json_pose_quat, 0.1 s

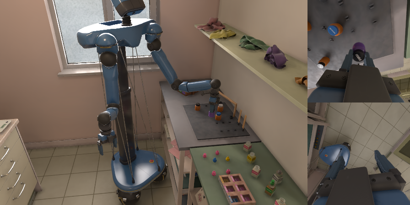R 336 -470 992, 5 -5 -100, 0 -100 5, 94. L 579 348 1012, 0 0 -100, 32 -95 0, 35. Base. Camera 1309 -1026 1947, -61 61 -50, 71 70 -2
{"right": {"position": [0.336, -0.470, 0.992], "rotation": [0.024, 0.999, 0.000, 0.025], "gripper": 0.094}, "left": {"position": [0.579, 0.348, 1.012], "rotation": [0.002, 0.987, 0.161, 0.001], "gripper": 0.035}, "base": [0.000, 0.000, 0.000]}

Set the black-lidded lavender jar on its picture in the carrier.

{"left": {"position": [0.538, 0.385, 1.012], "rotation": [0.001, 0.995, 0.101, -0.003], "gripper": 0.000}}
